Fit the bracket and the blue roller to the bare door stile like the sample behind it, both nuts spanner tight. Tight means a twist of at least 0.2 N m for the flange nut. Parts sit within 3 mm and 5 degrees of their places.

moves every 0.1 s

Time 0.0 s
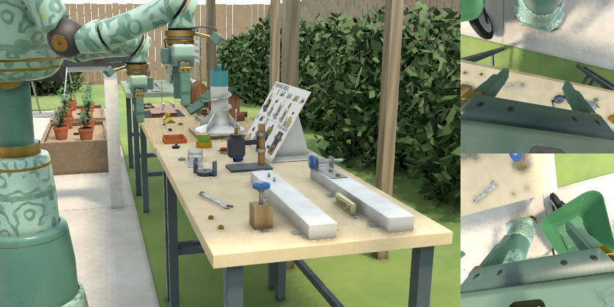C513 R471540582500600500523500403110e402504596 L431564670500600499478501597110e362509696

hold
hold
Le503499509
hold
hold
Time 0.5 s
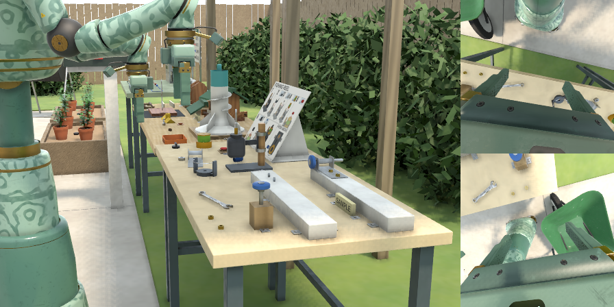C513 R471540582500600500523500403110e402503596 L431564670500600499478501597110e363509698

hold
hold
B501501495
B502503483
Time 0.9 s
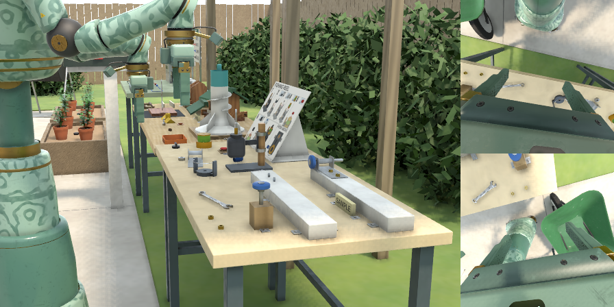C513 R470540581500600500522500402110e402503596 L431564670500600499479501598110e364509699

B504506467
B506509452
B508512441
B509513433
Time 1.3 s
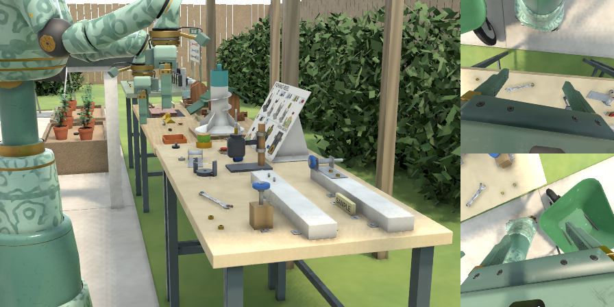C513 R462540568500600500507500400110e397503593 L437564661500600499493501600110e373509700

B509513430
B509513432
B508512439
R499499500 B507510449
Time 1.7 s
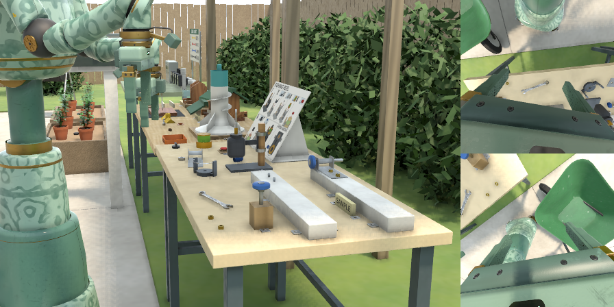C513 R449540554500600500488500401110e389503591 L442564650500600499513501599110e387509700

B505507462
B502504478
L499499500
hold
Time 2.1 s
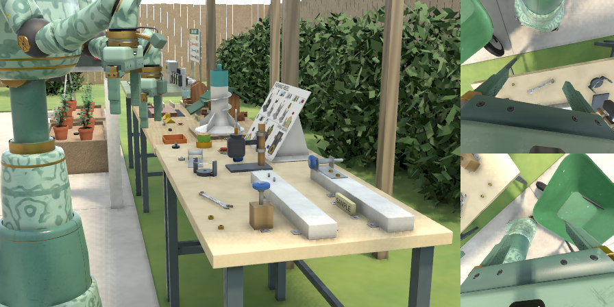C513 R444540550500600500482500402110e386504590 L443564647500600499518501598110e392509699

hold
hold
hold
R501493499 L502498512500499500494
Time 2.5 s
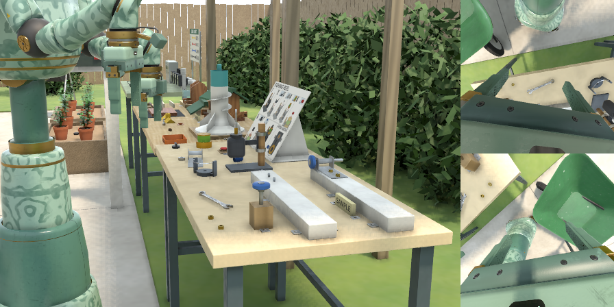C513 R444539550500600500483500402110e386503590 L443564647500600499518501598110e392509700

R502485499 L503495527500499500481
R503475498e512493500 L505492543500498500500
R504469498e521488509 L508491555500497500488
R505473499e522486513 L510490561500497500500
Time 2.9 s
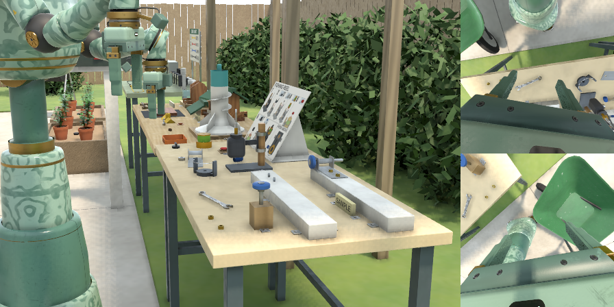C513 R446529549501600500482500402110e391501591 L446561667500600499515501599079e389511710

R503483500e517489511 L510490561501497500487
R501491499 L509490560501497500500
L508490559501497500487
R499500500 L509490560501497500500
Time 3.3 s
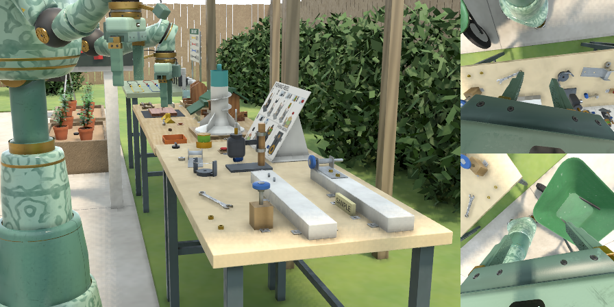C513 R446525549501600500483500402110e396498594 L450557693500600499510501599053e386510726

L509490561500497500488
L509490561500497500500
L509490560501497501487
L510490560501497501500
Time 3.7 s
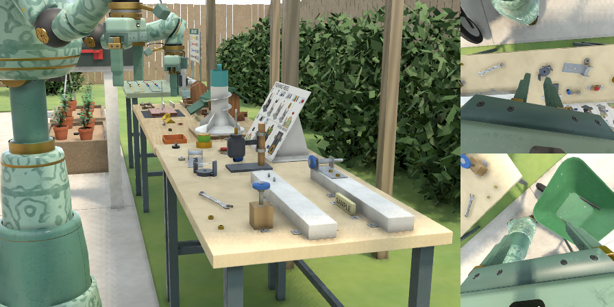C513 R446525549500600500483500402110e396498594 L454553719500600499506501600028e385505740

L510490560500497500500
L509490560500497500500
L509489560501497500500
L509489561501497500500e504485520
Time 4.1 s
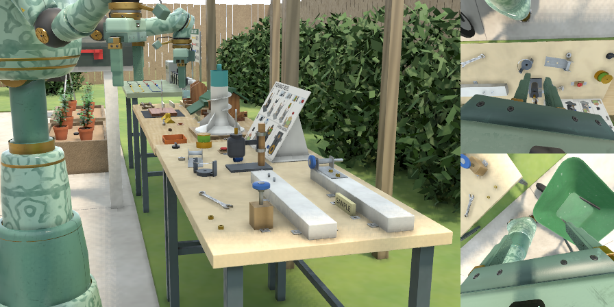C513 R446525549500600500482500402110e396498594 L458548745500600499501501600028e386498753

L509490561501497500500e505486517
L509490560501497500500e508485517
L510489560501497499500e511484516
L509489560501497499500
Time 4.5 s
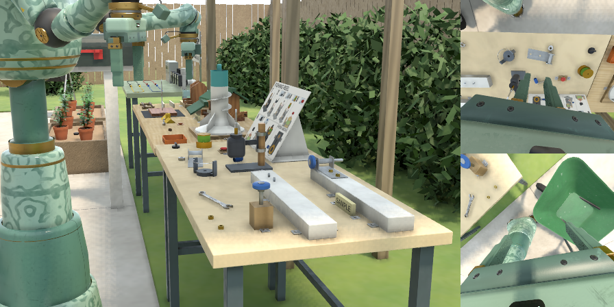C513 R446526549500600500482500402110e396498594 L462545768500600499497501600028e390492760

L508490557501497500500
L506492544501497500500
L504494530
L502498514
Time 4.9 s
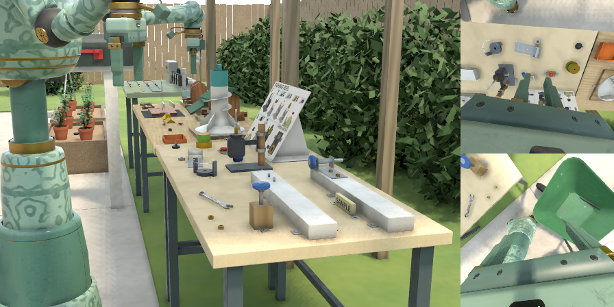C513 R446525549500600500482500402110e396498594 L464542787500600499494501600028e395485765

L501499504
hold
hold
hold
hold
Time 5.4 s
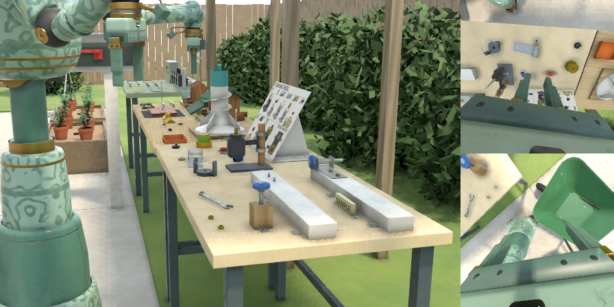C513 R446526549500600500482500402110e396498594 L465542788500600500494500600028e396485765

R500502500e503500504 L499502500
R499506499e506502509 L499506500e500505502
R499511500e506507508 L500511500e500508504
R500516500e503514504 L500516500e500512504
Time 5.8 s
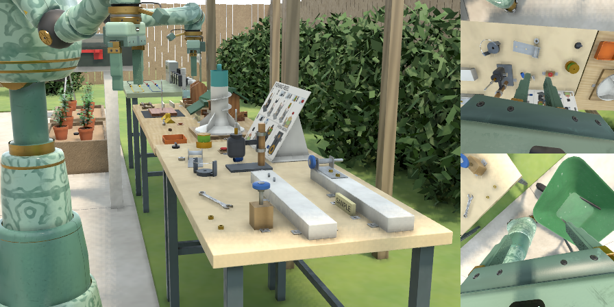C513 R446527549500600500482500402110e397499596 L465544788500600500494500600028e396487766

R500520500e500519500 L500520500e499515504
R500524500e497523498 L499524500e500517503
R500525500e497524497 L499524499e500518502
R500522500e499522499 L500522499e500518503
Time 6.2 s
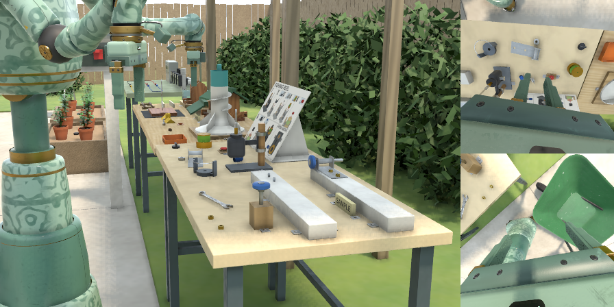C513 R446537549500600500483500402110e396508596 L465553788500600500494500600028e395494767

R499519499e501521500 L500519500e500517503
R499519500e501520500 L500519501e500517503
R500521500e500521500 L500520500e500518502
R500520500e501521501 L500520499e500518502
